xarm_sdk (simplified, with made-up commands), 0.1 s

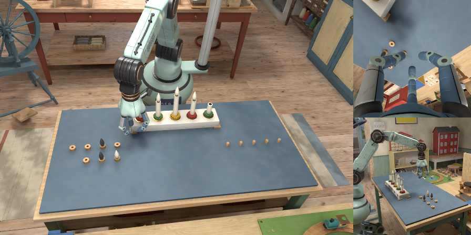R 473 -204 176, 0 0 -100, 97 24 0, 34, tips 0 -25 147, 21 12 147, -22 13 147. Base. Camera 1190 -202 913, -71 16 -69, 16 99 6
arm.set_servo_cartesian([472.7, -204.4, 176.0, 179.9, -0.2, 104.1])
arm.set_gripper_position(203)
arm.move_thumb(0.0, -25.1, 146.7)
arm.move_index(21.3, 12.3, 146.6)
arm.move_middle(-21.8, 12.6, 146.8)
base.move(0.0, 0.0, 0.0)

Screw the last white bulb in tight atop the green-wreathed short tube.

arm.set_servo_cartesian([483.7, -249.7, 141.0, 179.8, 0.5, 125.6])
arm.set_gripper_position(204)
arm.move_index(21.2, 12.9, 146.6)
arm.move_middle(-21.9, 12.6, 146.7)
